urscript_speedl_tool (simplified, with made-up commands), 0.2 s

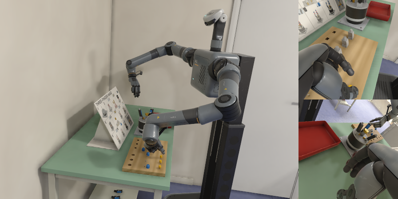R -65 508 1809, 1 100 0, 36 0 -93, 36, tips 17 20 123, 26 73 125, 6 73 124, -13 40 66. L 108 613 1130, 59 77 25, 56 -17 -81, 11, tips 17 -27 123, 25 -66 125, 6 -44 75, -13 -40 67. Base. Camera 679, 2 29 96, 100 -8 0

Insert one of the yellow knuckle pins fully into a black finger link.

right: speedl(in_tool([0.000, 0.000, 0.000, 0.00, 0.00, 0.00]), a=5)
right: rq_move(160)
right: set_thumb([0.000, 0.000, 0.000])
right: set_index([0.000, 0.000, 0.000])
right: set_middle([0.000, 0.000, 0.000])
right: set_ring([0.000, 0.000, 0.000])
left: speedl(in_tool([-0.011, 0.014, 0.003, 0.00, 0.00, 0.00]), a=5)
left: rq_move(225)
left: set_thumb([0.000, 0.000, 0.000])
left: set_index([0.000, 0.000, 0.000])
left: set_middle([0.000, 0.000, 0.000])
left: set_ring([0.000, 0.000, 0.000])
set_base([0.000, 0.000, 0.00])
